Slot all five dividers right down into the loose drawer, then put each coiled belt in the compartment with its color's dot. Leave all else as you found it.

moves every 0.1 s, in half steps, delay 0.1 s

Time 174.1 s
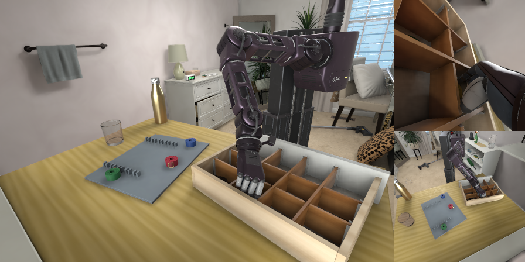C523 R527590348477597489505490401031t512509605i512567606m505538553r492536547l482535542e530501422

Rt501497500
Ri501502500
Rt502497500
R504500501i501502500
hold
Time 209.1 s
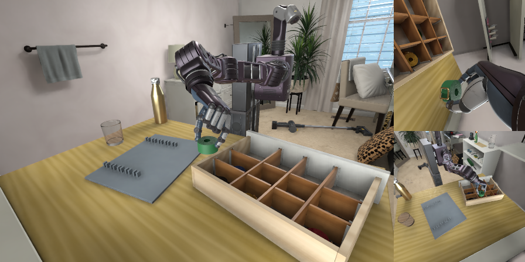C523 R503549346470588464576500435027t513512604i513564605m505538553r492535547l481535542e523524435

R567564500503532496500
R601542499505548493500
R623518501506558489500e506430513
R628504499506560485500
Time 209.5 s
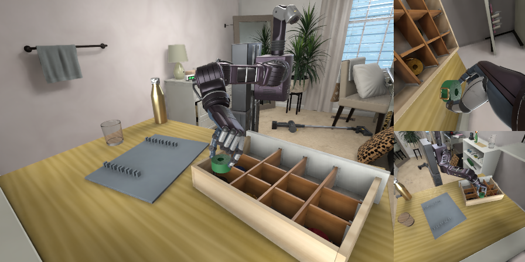C523 R516560346464590474559500419027t513512604i513564605m505538553r492535547l481535542e520520441

R624500499507560479500
R618500498506558475500
R609502499505556468500
R606504498503554466500
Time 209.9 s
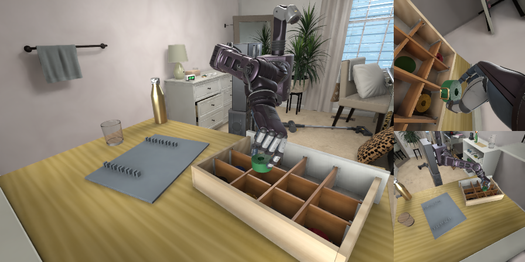C523 R538561346470595491525499403027t513512604i513564605m505538553r492535547l481535542e527510435

R591520500501548468500
R575538501500538474500t499514498r500501500
R546548501498524484500
R522542501
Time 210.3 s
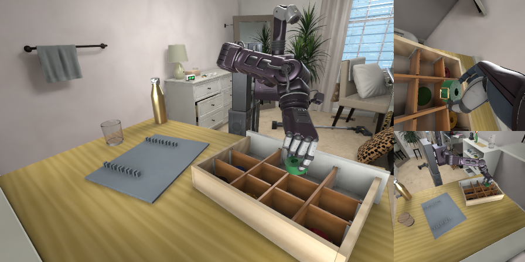C523 R555566346487599498496498400027t513512604i513564605m505538553r492536547l481535542e531512430

R504524503
hold
R502500502
hold
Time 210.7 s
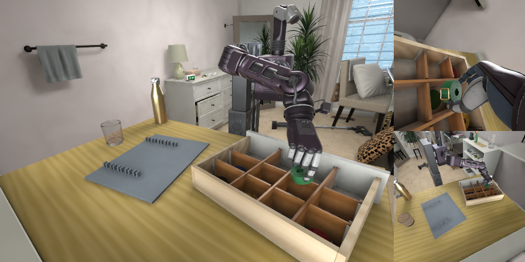C523 R556570346488599498493497400027t512512604i513564605m505538553r492536547l481535542e531513429

Rt502514498
hold
hold
R498498502
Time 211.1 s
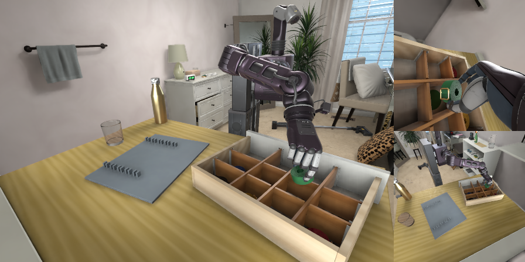C523 R556571346488599498493497400027t513512604i513564605m505538553r492536547l481535542e531513429

hold
hold
hold
R502514502500502500500
R500534502
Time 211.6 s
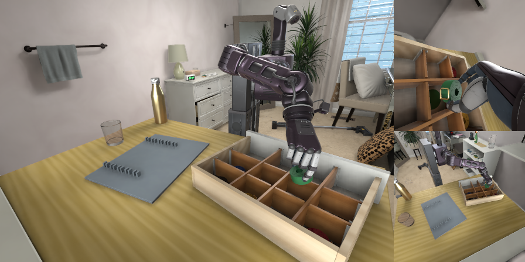C523 R556571346488599498493497400027t513512604i513564605m505538553r492536547l481535542e531513429

R500556502
R500564500
R502564500
R504560503
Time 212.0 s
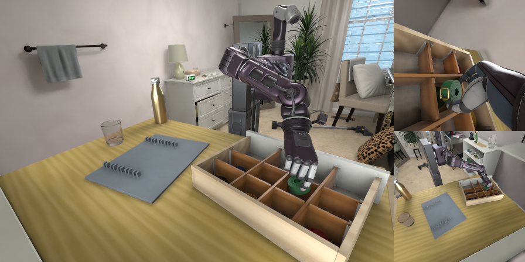C523 R555581346488599498493498400027t513512604i513564605m505538553r492536547l481535542e532516427

R502546502
R502534502t501510499i501489498
R502518500t500504500i500496500
Rt500499500i500501500
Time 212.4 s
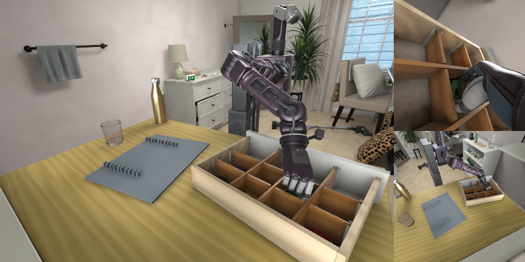C523 R555590346488599498493497400027t513511604i513564605m505538553r492536547l481535542e533518425

Rt500497500i500503500
Rt500497500i500503500
hold
Rt500498500
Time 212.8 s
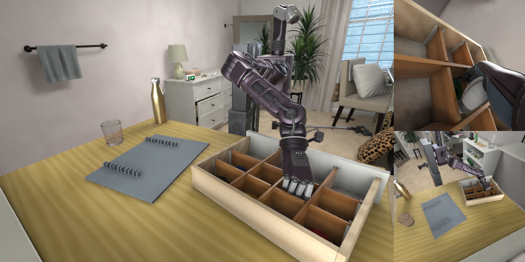C523 R555590346488599498493498400031t513509604i513567606m505538553r492536547l481535542e534519425

Ri500502500
hold
Rt501498500
Ri501501500
hold
R504496503
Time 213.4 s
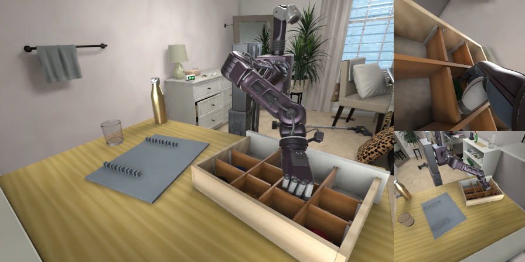C523 R555590346488599498493497400033t513507605i513568606m505538553r492536547l481535542e534519425

Rt500499499
Ri500501499
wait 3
R504492501t501497500i500503500
R504480501
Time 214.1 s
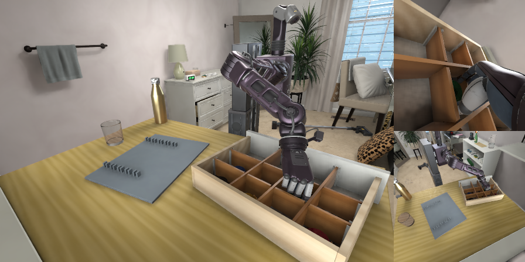C523 R555590346488599498492498400032t512509604i513567605m505538553r492536547l481535542e533518425

R504460501
R504438501t501492500i500509500m500500502r500499501l500500501
R502410502m500499505l501498502
R501386506500502500500t500497500i500505500m500498506r500498505l500499503
